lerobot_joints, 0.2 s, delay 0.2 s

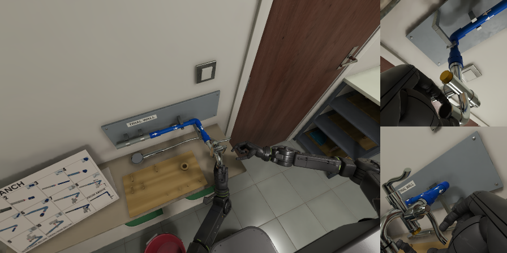R joints 34 51 -60 116 11 -4 115, 479 -28 143, 1 97 -23, 98 4 19, 16, tips 12 20 104, 13 59 105, 5 37 62, -8 34 56, -18 33 50. L joints 19 24 -64 87 -125 -70 -36, 457 66 141, 12 -1 99, -93 35 11, 11, tips 13 -23 105, 13 -56 105, 5 -37 55, -9 -36 49, -18 -35 44. Torso joints 688. Base. Camera 229 274 826, 55 -21 -81, -38 -93 -2
{"right_j1.pos": 33.5, "right_j2.pos": 50.8, "right_j3.pos": -59.6, "right_j4.pos": 115.6, "right_j5.pos": 10.7, "right_j6.pos": -3.7, "right_j7.pos": 115.5, "right_grip.pos": 19, "right_thumb_x.pos": 12.4, "right_thumb_y.pos": 19.8, "right_thumb_z.pos": 104.4, "right_index_x.pos": 12.6, "right_index_y.pos": 59.0, "right_index_z.pos": 105.1, "right_middle_x.pos": 5.5, "right_middle_y.pos": 37.1, "right_middle_z.pos": 62.0, "right_ring_x.pos": -8.3, "right_ring_y.pos": 33.8, "right_ring_z.pos": 55.6, "right_little_x.pos": -18.1, "right_little_y.pos": 33.0, "right_little_z.pos": 49.8, "left_j1.pos": 18.7, "left_j2.pos": 24.1, "left_j3.pos": -64.3, "left_j4.pos": 87.4, "left_j5.pos": -125.4, "left_j6.pos": -69.6, "left_j7.pos": -36.5, "left_grip.pos": 13, "left_thumb_x.pos": 12.5, "left_thumb_y.pos": -23.3, "left_thumb_z.pos": 104.7, "left_index_x.pos": 13.1, "left_index_y.pos": -56.2, "left_index_z.pos": 105.5, "left_middle_x.pos": 5.4, "left_middle_y.pos": -37.4, "left_middle_z.pos": 54.9, "left_ring_x.pos": -8.6, "left_ring_y.pos": -35.8, "left_ring_z.pos": 48.6, "left_little_x.pos": -17.8, "left_little_y.pos": -34.8, "left_little_z.pos": 44.1, "t1.pos": 688.2, "forward.pos": 0.0, "left.pos": 0.0, "turn_left.pos": 0.0}

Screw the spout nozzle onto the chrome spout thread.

{"right_j1.pos": 33.5, "right_j2.pos": 50.8, "right_j3.pos": -59.5, "right_j4.pos": 115.6, "right_j5.pos": 10.7, "right_j6.pos": -3.6, "right_j7.pos": 115.5, "right_grip.pos": 19, "right_thumb_x.pos": 12.7, "right_thumb_y.pos": 20.6, "right_thumb_z.pos": 103.9, "right_index_x.pos": 12.6, "right_index_y.pos": 58.3, "right_index_z.pos": 105.0, "right_middle_x.pos": 5.4, "right_middle_y.pos": 37.2, "right_middle_z.pos": 61.6, "right_ring_x.pos": -8.4, "right_ring_y.pos": 34.2, "right_ring_z.pos": 55.3, "right_little_x.pos": -17.9, "right_little_y.pos": 33.0, "right_little_z.pos": 49.8, "left_j1.pos": 18.7, "left_j2.pos": 24.5, "left_j3.pos": -64.0, "left_j4.pos": 88.7, "left_j5.pos": -125.0, "left_j6.pos": -68.8, "left_j7.pos": -37.1, "left_grip.pos": 0, "left_thumb_x.pos": 13.2, "left_thumb_y.pos": -29.6, "left_thumb_z.pos": 103.4, "left_index_x.pos": 13.7, "left_index_y.pos": -50.7, "left_index_z.pos": 104.3, "left_middle_x.pos": 5.4, "left_middle_y.pos": -37.4, "left_middle_z.pos": 55.1, "left_ring_x.pos": -8.7, "left_ring_y.pos": -35.7, "left_ring_z.pos": 48.5, "left_little_x.pos": -17.4, "left_little_y.pos": -34.8, "left_little_z.pos": 44.2, "t1.pos": 688.2, "forward.pos": 0.0, "left.pos": 0.1, "turn_left.pos": 0.0}
